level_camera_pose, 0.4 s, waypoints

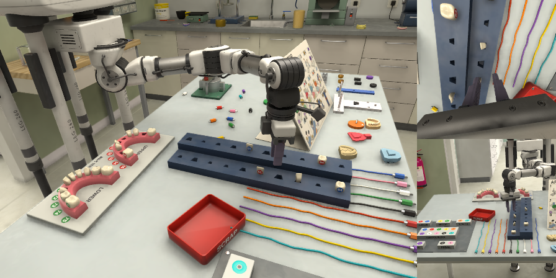R 157 426 602, -1 100 1, -1 1 -100, 27. Base. Camera 531, -3 52 86, 100 5 0
R539606400499600501499501400027 B500500500

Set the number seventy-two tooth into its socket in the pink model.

R555615399499600501486501401027
